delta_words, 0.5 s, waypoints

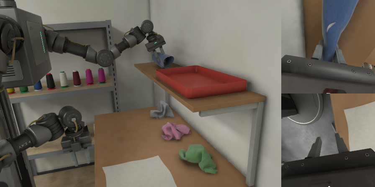R -280 505 720, 7 100 1, 97 -7 22, 39. L 118 169 1242, 37 92 8, -91 38 -15, 27. Base. Camera 592, -2 30 95, 100 7 0

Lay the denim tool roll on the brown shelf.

R right 0 L left 7 down 2 near 2 tipleft 1 close 4 B500500500
